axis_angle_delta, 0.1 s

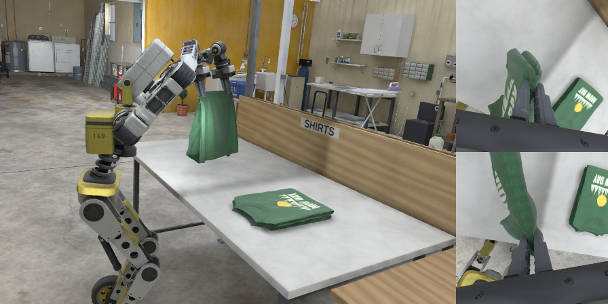R 362 32 1224, 28 0 -96, 68 -71 20, 8. L 510 186 1224, 28 0 -96, 67 -71 20, 8. Base. Camera 107 -1736 1465, 21 94 -27, 98 -20 8

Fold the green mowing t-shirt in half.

right position: 0.5 -3.2 0.8; rotation: -0.28 -0.11 0.95 8.9; gripper: 0.5
left position: -2.1 -1.1 0.8; rotation: -0.28 -0.11 0.95 8.9; gripper: 0.6
base: 0.0 0.0 0.0
